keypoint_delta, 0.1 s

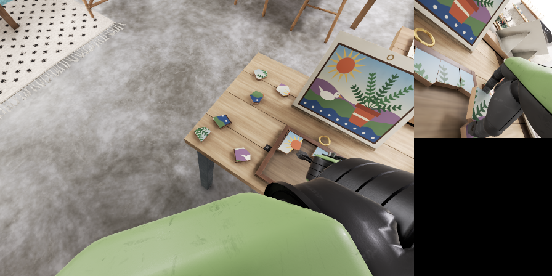R 422 622 151, 31 93 -20, 88 -21 42, 37, tips 15 10 124, 15 80 125, 7 45 63, -10 43 56. Base. Head -17 64. Camera 681, 0 90 44, 100 0 0

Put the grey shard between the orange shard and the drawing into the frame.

R499500501514496507487503494t500512499i501487498m500500500r500500500
